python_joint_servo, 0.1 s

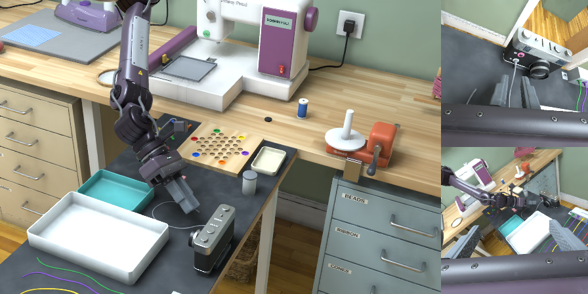R joints 9 55 9 138 -69 23 -94, 360 -86 1119, 13 91 -40, 92 -26 -29, 110. L joints 11 72 -61 115 19 -38 -82, 491 297 820, 80 1 -60, 29 -88 37, 20. Torso joints 735. Camera 1125 -340 1579, -54 62 -56, 74 67 3
right.servo_j([0.153, 0.968, 0.159, 2.408, -1.197, 0.403, -1.645])
right.gripper.move(0.110)
left.servo_j([0.200, 1.260, -1.072, 2.006, 0.326, -0.661, -1.427])
left.gripper.move(0.020)
torso.move(0.735)

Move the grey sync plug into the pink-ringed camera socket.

right.servo_j([0.155, 0.968, 0.157, 2.407, -1.197, 0.403, -1.645])
left.servo_j([0.211, 1.238, -1.067, 1.978, 0.306, -0.654, -1.424])
